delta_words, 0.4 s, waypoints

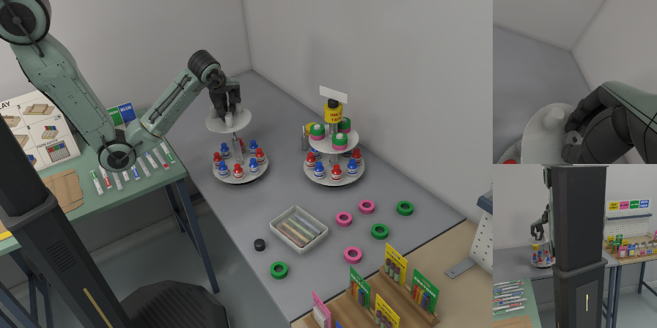R -161 663 1119, 0 100 1, 28 -1 96, 18, tips 19 35 148, 31 70 150, 8 75 149, -13 52 67. Base. Camera 893, -9 62 78, 99 14 0

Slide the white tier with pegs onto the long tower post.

R right 14 down 24 near 28 ccw 7 close 15t503525492i498487495m499489495r500499500 B500500500
